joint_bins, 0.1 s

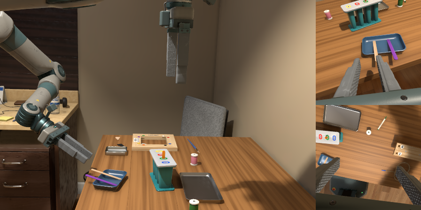R joints 95 29 -82 80 -87 101 -128, 693 -177 1202, 0 0 -100, 0 -100 0, 128. L joints 40 46 -110 130 -34 -75 97, 443 141 866, 80 -26 -54, -30 -95 1, 36. Torso joints 845. Camera 522 -1040 1306, 14 97 -21, 99 -14 3

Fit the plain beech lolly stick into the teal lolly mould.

128 128 128 128 128 128 128 255 125 126 127 124 120 127 130 72 128
